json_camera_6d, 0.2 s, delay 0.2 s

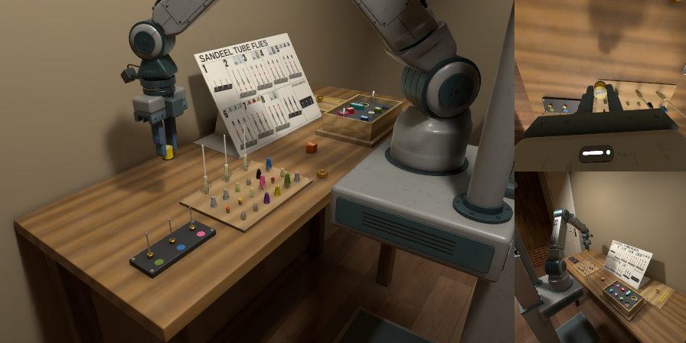R -194 -52 878, 2 89 45, 48 -40 78, 23. Base. Camera 480, -3 -89 -46
{"arm": {"position": [-0.194, -0.052, 0.878], "rotation": [-0.875, -0.207, 0.438, 0.484, -0.403, 0.777], "gripper": 0.023}, "base": [0.000, 0.000, 0.000]}

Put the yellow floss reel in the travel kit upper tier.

{"arm": {"position": [-0.132, -0.101, 0.949], "rotation": [-0.881, -0.201, 0.429, 0.473, -0.412, 0.779], "gripper": 0.001}, "base": [0.000, 0.000, 0.000]}
